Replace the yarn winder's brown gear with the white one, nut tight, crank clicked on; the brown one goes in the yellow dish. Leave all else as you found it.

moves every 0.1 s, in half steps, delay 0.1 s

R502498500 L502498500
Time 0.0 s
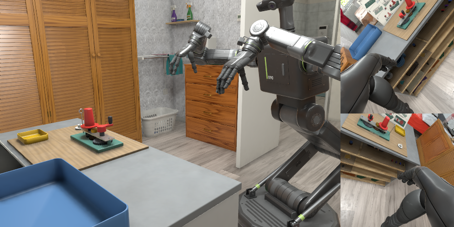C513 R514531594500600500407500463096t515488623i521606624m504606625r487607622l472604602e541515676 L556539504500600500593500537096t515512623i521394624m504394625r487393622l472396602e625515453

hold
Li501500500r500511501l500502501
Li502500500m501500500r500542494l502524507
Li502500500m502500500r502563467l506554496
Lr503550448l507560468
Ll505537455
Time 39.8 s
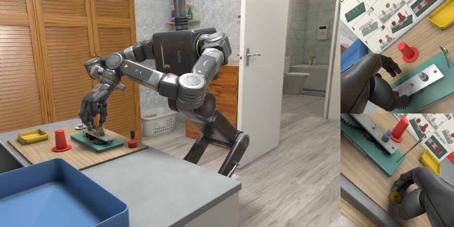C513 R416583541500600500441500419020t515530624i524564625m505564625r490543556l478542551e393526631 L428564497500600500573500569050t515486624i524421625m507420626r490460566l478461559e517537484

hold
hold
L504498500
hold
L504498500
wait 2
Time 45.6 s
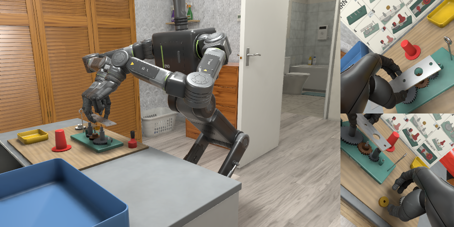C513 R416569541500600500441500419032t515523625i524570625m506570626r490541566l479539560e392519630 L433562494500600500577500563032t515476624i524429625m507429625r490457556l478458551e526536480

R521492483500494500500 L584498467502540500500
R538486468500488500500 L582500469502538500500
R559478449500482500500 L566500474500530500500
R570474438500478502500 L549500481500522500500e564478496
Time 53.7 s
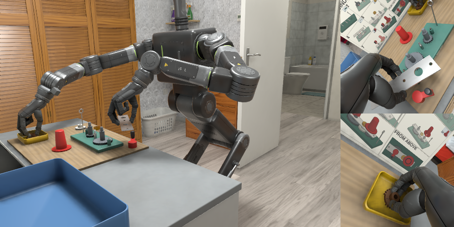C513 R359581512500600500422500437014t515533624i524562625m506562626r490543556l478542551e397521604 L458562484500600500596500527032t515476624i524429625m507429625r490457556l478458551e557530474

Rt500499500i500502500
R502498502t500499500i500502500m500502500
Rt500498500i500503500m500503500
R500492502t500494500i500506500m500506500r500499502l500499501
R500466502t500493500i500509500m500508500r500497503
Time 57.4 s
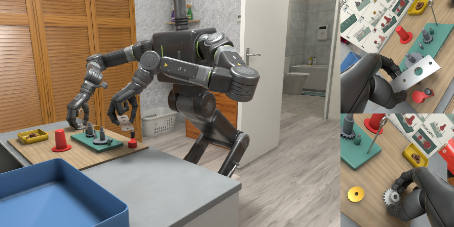C513 R396582546500600500441500420032t515524624i524570625m506570625r490540566l479540559e393520643 L458562484500600500596500527032t516476624i524429625m507429625r490457556l478458551e557530474

Rt500503500i500499500m500498500
Rt501509498i499496499m500496498r500500498l500500499
Rt502515496i499493498m500493497r500500497l500500497
Rt502519494i499490497m500490496r500500497
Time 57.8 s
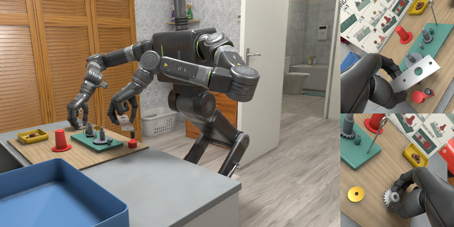C513 R396582546500600500441500420018t515531624i524565625m506564625r490540566l479540559e393520643 L458562484500600500596500527032t516476624i524429625m507429625r490457556l478458551e557530474

Ri499491497r500500497l501500498
Rm499492497r500500497l501501498
R502484502r500500497l501501498 Lt502472490m499513495
R502458502r500500497l500500498
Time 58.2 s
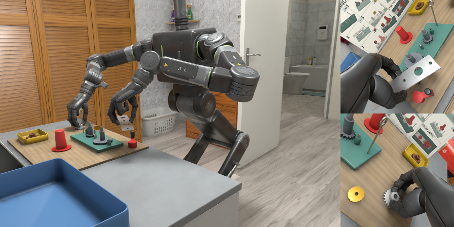C513 R396581546500600500441500420014t515534624i524562625m506562625r490540561l479540555e393520643 L458562484500600500596500527032t516476624i524429625m507429625r490457556l478458551e557530474

R516434499500494500500r500500497l500500498
R540424494500486500500
R567430488500476500500r500501498l500501498
R587446483500470500500
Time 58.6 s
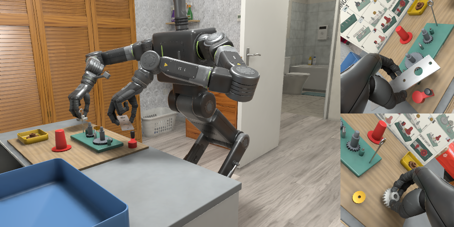C513 R400569545500600500446500416013t515534624i524562625m506562625r490540558l479540553e392516643 L458562484500600500596500527032t516476624i523429625m506429625r490457556l478458551e557530474

R596464473502470500500
R596474461502472500500r499501499l500501499
R591482445500478500500
R584488433500486500500
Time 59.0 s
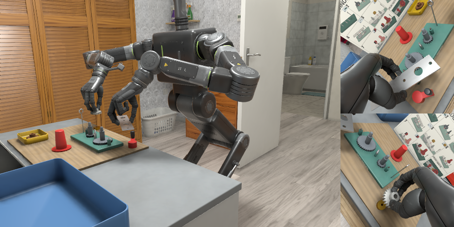C513 R419562538500600500464500407013t515534624i524562625m506562625r490542557l478542551e391514634 L458562484500600500596500527032t516476624i523429625m506429625r490457556l478458551e557530474

R574492422500490498500t501516494r500501499 Lt501472491
R561494415500490500500
R535496408498488500500
R503496404498488500500
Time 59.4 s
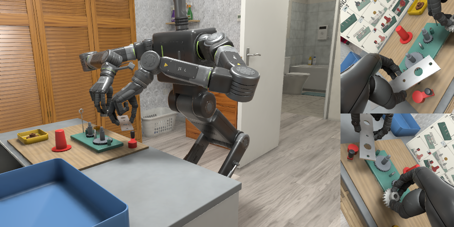C513 R433561522500600501471501404013t515534624i524562625m506562625r490542556l478542551e393516613 L458562484500600500596500527032t515476624i523429625m506429625r490457556l478458551e557530474

R477498403498488500500
R463504406498490500500
R466516430498492500500
R480530463
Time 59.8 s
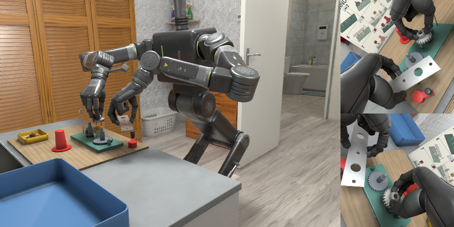C513 R428562502500600501479501402013t515534623i524562625m506562625r490542556l478542551e398515599 L458562484500600500596500527032t515476624i523429625m506429625r490457556l478458551e557530474

R493532490498498500500
hold
hold
R498498504
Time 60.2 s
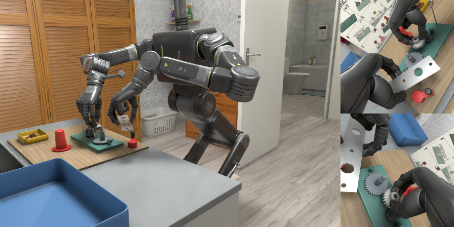C513 R427567499500600500480500402013t515534623i524562625m506562625r490542556l478542551e400518596 L458562484500600500596500527032t515476624i523429625m506429625r490457556l478458551e557530474

hold
hold
Rt500515495i498491497
hold
hold
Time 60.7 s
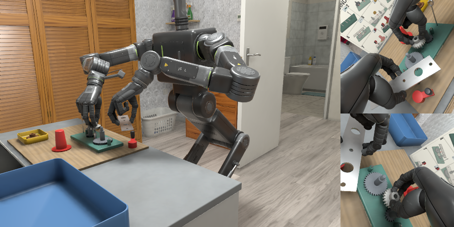C513 R426567499500600500480500402013t515534623i524562625m506562625r490542556l478542551e399518596 L458562484500600500596500527032t515476624i523429625m506429625r490457556l478458551e557530474

hold
R498500504
R498504504496500500500
R498508504
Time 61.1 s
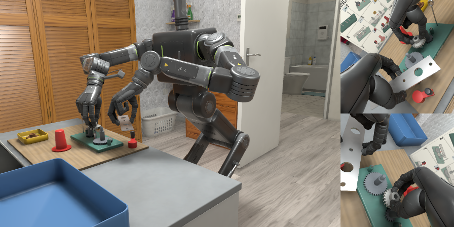C513 R426567499500600500480500402013t514534624i523562625m506562625r490542556l478542551e399518596 L458562484500600500596500527032t515476624i523429625m506429625r490457556l478458551e557530474

R500510504
R500510504
R500510504
R500510502
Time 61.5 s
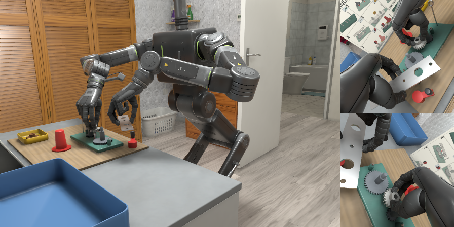C513 R426570500500600499480499402013t514534624i523562625m506562625r490542556l478542551e399519597 L458562484500600500596500527032t515476624i523429625m506429625r490457556l478458551e557530474

R500510502
R502510502
R502510502
R500510502
